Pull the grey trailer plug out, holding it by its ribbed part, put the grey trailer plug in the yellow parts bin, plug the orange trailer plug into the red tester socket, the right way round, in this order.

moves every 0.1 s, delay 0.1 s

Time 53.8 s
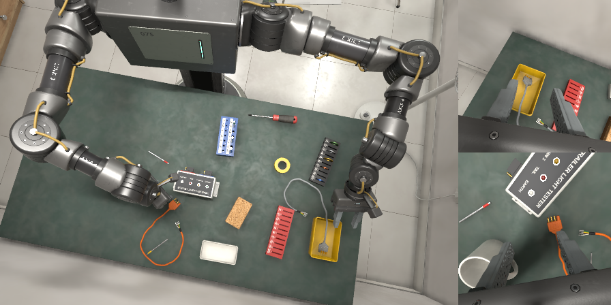C580 R441757261504600503568499426060e387666289 L588728235499570428400500502046e615672340

R501538478497499503500
R501531483
R502522489
R502513494
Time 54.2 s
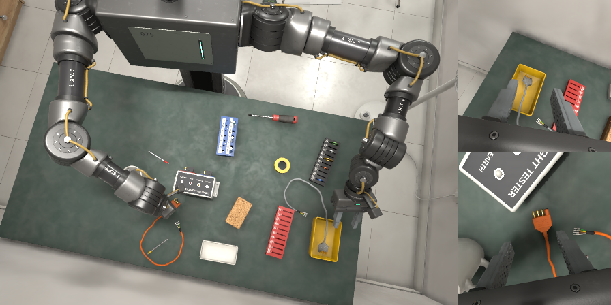C580 R441772252500600500569500427060e398675288 L588728234499570428400500502046e615672340

R501506497500500500500
hold
hold
hold
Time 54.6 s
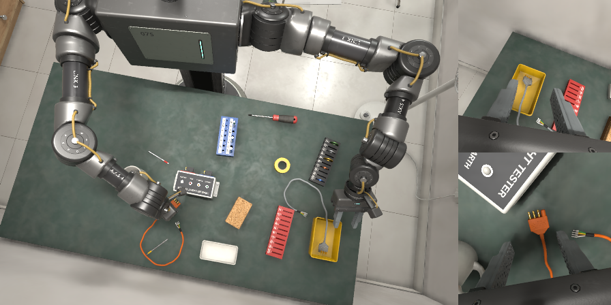C580 R442774251500600500569500427060e401678288 L588728234499570428400500502046e615672340

R501504500500500500489
R502509500
R503515499
R504520497499499500500
R504521498
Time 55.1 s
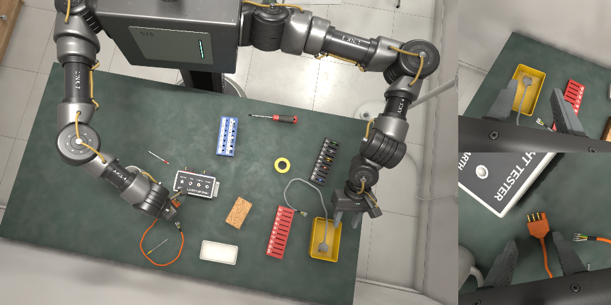C580 R443778251500600500569500427049e402681288 L588728235499570428400500502046e615672340

R502519499
R501517499500500499500
R500516500
R500513500
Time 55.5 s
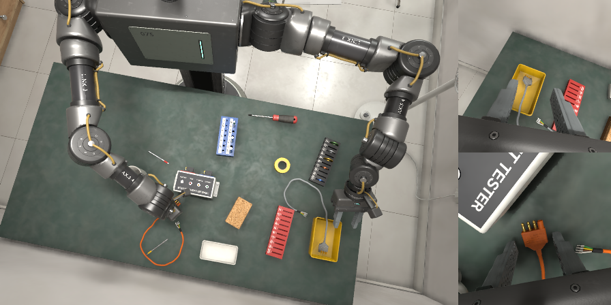C580 R444786250500600500569500428049e406687289 L588728235499570428400500502046e615672340

R501509500
R500504500
hold
hold
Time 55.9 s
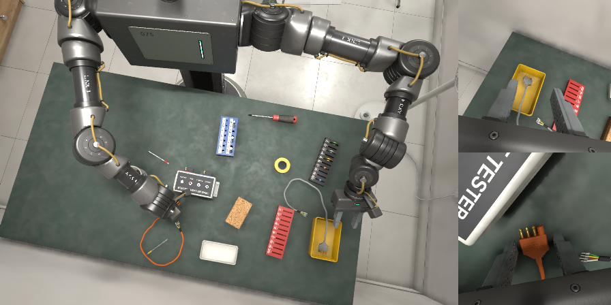C580 R444790250500600500569500428049e407690289 L588728234499570428400500502046e615672340

R500500500500500500460
R500500500500500500460
R500500501500500500460
R500500501500500500460
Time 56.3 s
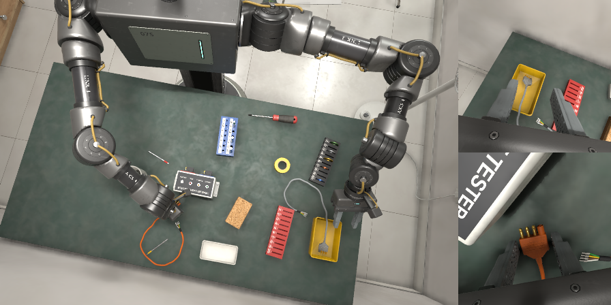C580 R444790250500600500569500428038e407690289 L588728234499570428400500502046e615672340

R500500500500500500465
hold
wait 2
R499495499
R499488498
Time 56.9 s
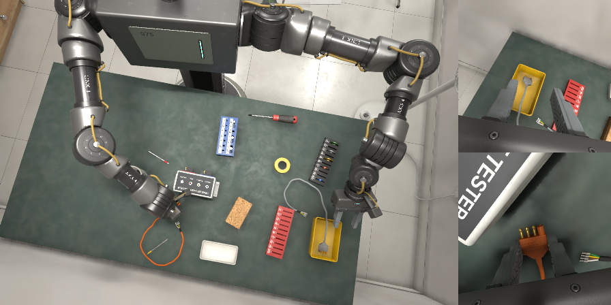C580 R444790250500600500569500428034e407690289 L588728235499570428400500502046e615672340

R498478496
R497469493499500500500
R494459488497500499500
R492453483495501498500
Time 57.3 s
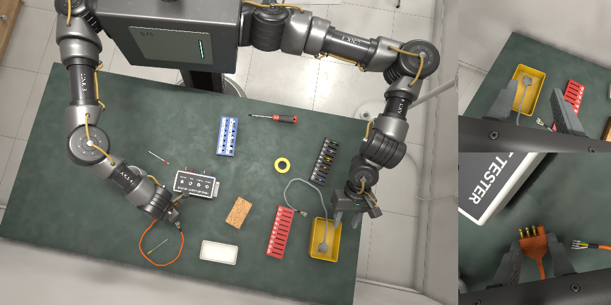C580 R443780247500600498569499428034e403681288 L588728234499570428400500502046e615672340

R492450480494502498500
R491450480493502497500
R493448482492502497500
R495446485492503497500
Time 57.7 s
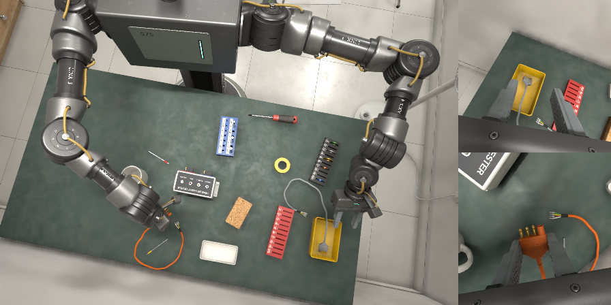C580 R440761240504599490568490427034e397670288 L588728234499570428400500502046e615672340

R498446489493504497500
R500445492494504497500
R502446496495504497500
R502445498495505497500
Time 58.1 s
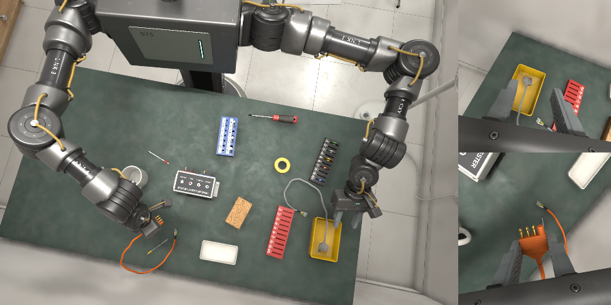C580 R439738235507598479563479425034e391655291 L588728235499570428400500502046e615672340

R503445500495506497500
R505446503496508496500e498466513
R506447507498511496500e501467514
R508450511499514495500e505465516
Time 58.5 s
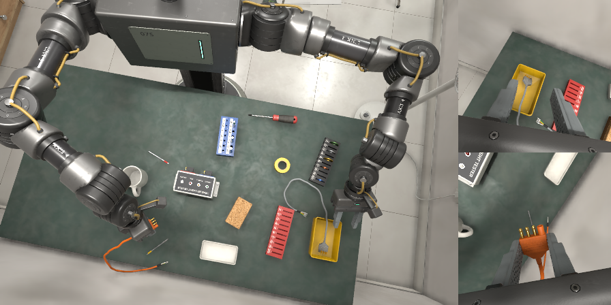C580 R440714235510595472555471421034e388641296 L588728234499570428400500502046e615672340

R508457514501517495500e507468517
R508464516502517495500e509472515
R508468517503517495500e509475515
R508472518504517496500e510476516
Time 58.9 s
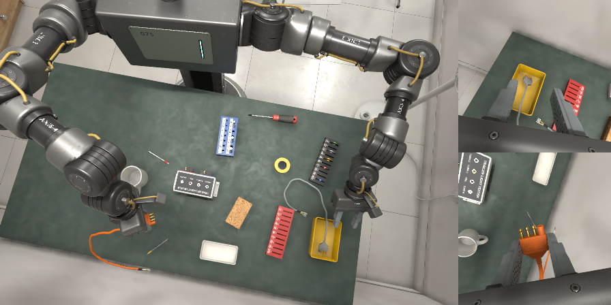C580 R444695240510595470533468411034e391628303 L588728235499570428400500502046e615672340

R508474518504517496500e511476517
R507475517503517496500e510477518
R506478515503515496500e508483514
R505482512503512497500e506489509
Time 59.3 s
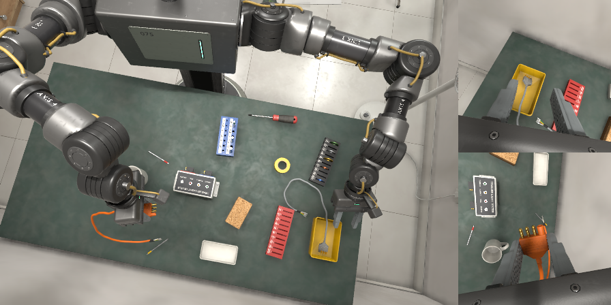C580 R447684248509596472507472404034e395617310 L588728234499570428400500502046e615672340

R503487508502508498500e504492507
R502493504501505499500e503494506
R501497502e502497504
hold
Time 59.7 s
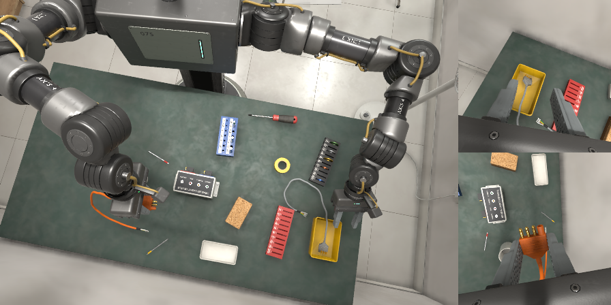C580 R449678252509596474493475404034e397614313 L588728235499570428400500502046e615672340

hold
hold
hold
hold
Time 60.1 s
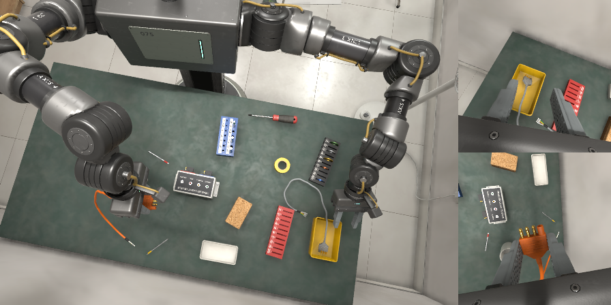C580 R449678252509596474492475404034e397613313 L588728235499570428400500502046e615672340

hold
hold
hold
hold
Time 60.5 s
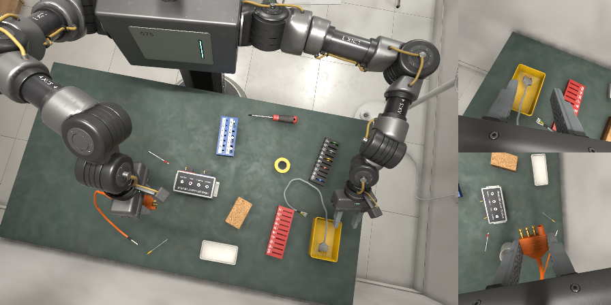C580 R449678252509596474492475404034e397613313 L588728235499570428400500502046e615672340

hold
hold
hold
hold
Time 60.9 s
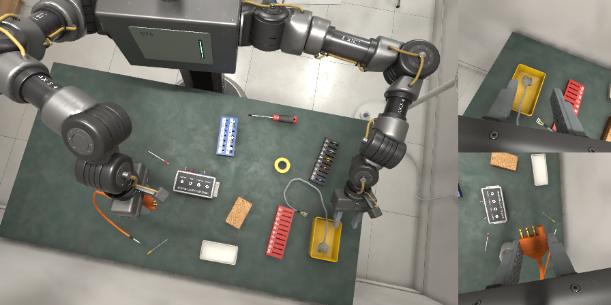C580 R449678252509596474492475404034e397613313 L588728234499570428400500502046e615672340

hold
hold
hold
hold
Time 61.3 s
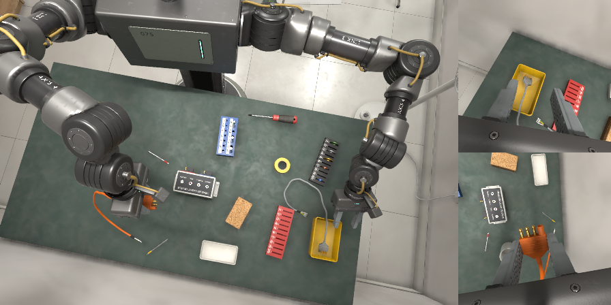C580 R449678252509596474492475404034e397613313 L588728235499570428400500502046e615672340

hold
hold
hold
hold
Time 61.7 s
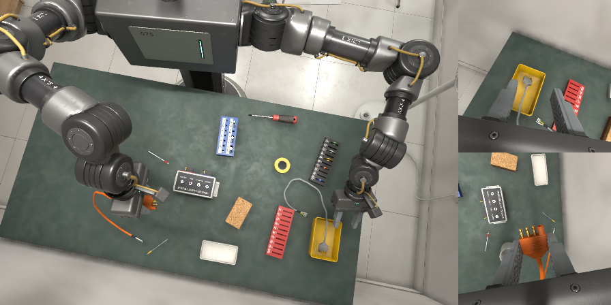C580 R449678252509596474492475404034e397613313 L588728235499570428400500502046e615672340

hold
hold
hold
hold
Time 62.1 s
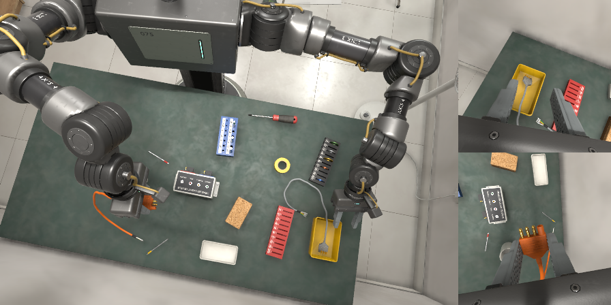C580 R449678252509596474492475404034e397613313 L588728235499570428400500502046e615672340

hold
hold
hold
hold
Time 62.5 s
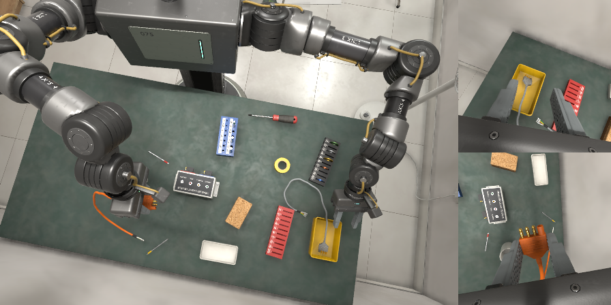C580 R449678252509596474492475404034e397613313 L588728235499570428400500502046e615672340

hold
hold
hold
hold
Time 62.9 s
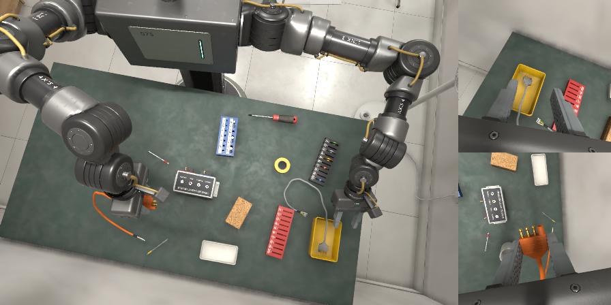C580 R449678252509596474492475404034e397613313 L588728235499570428400500502046e615672340

hold
hold
hold
hold
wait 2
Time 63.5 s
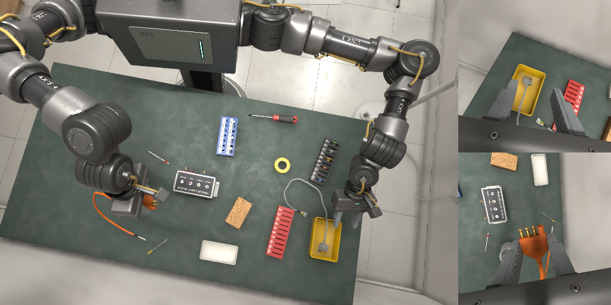C580 R449678252509596474492475404034e397613313 L588728235499570428400500502046e615672340

R502499504500502500500
R505499510500504500500
R510500519500508500500e504491508
R515500527500512500500e508488512
